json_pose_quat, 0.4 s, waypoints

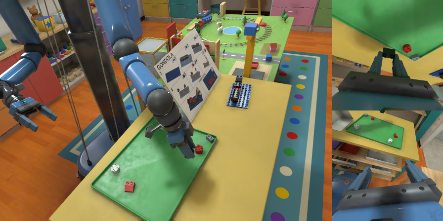R 418 -38 157, 33 78 -53, 92 -15 35, 94. L 540 532 104, 4 34 -94, -99 11 0, 31. Base. Camera 1035 551 709, -76 -12 -64, -6 99 -12
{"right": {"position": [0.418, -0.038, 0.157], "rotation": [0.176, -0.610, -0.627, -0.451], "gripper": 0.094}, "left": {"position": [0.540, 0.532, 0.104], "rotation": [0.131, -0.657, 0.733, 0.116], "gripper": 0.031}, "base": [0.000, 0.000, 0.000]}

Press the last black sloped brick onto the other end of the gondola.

{"left": {"position": [0.441, 0.617, 0.118], "rotation": [0.053, -0.790, 0.593, 0.147], "gripper": 0.001}}
